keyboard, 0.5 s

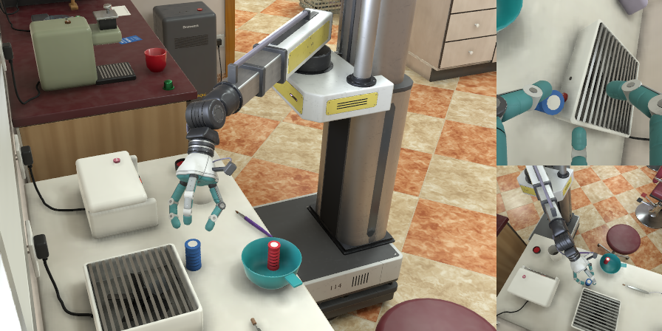R -112 805 1028, -10 67 -74, -90 -37 -21, 65, tips 0 -41 146, 35 20 146, -35 20 147. Camera 929, 1 54 84, 100 -1 0

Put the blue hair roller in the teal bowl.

> f39
